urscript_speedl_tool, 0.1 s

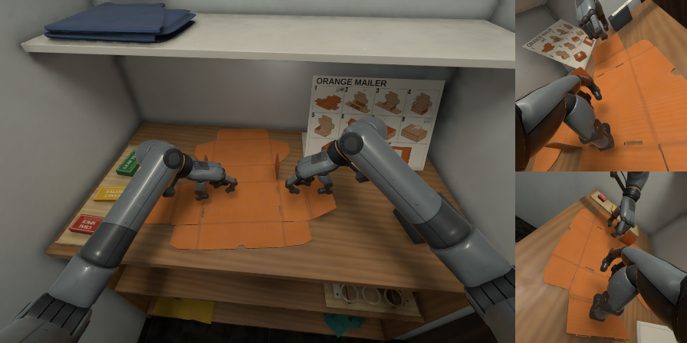R 141 504 410, 6 100 -1, -98 6 21, 30, tips 17 15 108, 27 78 109, 6 44 75, -13 40 67. L -120 548 440, 10 99 4, -92 11 -37, 31, tips 18 -13 109, 27 -78 109, 6 -44 75, -13 -40 67. Base. Head 0 46. Camera 597, 0 72 70, 100 0 0

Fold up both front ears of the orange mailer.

speedl(in_tool([0.127, -0.036, 0.113, -0.50, 0.03, 0.21]), a=5) # right
rq_move(177) # right
set_thumb([0.000, 0.000, 0.000]) # right
set_index([0.000, 0.000, 0.000]) # right
set_middle([0.000, 0.000, 0.000]) # right
set_ring([0.000, 0.000, 0.000]) # right
speedl(in_tool([0.060, 0.177, -0.069, -0.03, 0.02, -0.11]), a=5) # left
rq_move(175) # left
set_thumb([0.000, 0.000, 0.000]) # left
set_index([0.000, 0.000, 0.000]) # left
set_middle([0.000, 0.000, 0.000]) # left
set_ring([0.000, 0.000, 0.000]) # left
set_base([0.000, 0.000, 0.00])
set_head([0.00, 0.00])
